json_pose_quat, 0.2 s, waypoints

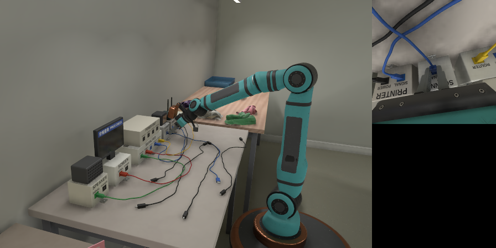R 727 53 51, 66 22 -72, -31 95 0, 15. Camera -219 1264 602, 54 -78 -31, -81 -58 4
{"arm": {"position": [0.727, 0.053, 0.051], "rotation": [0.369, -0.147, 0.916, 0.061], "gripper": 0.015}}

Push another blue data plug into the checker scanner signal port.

{"arm": {"position": [0.739, 0.056, 0.051], "rotation": [0.377, -0.145, 0.913, 0.061], "gripper": 0.000}}
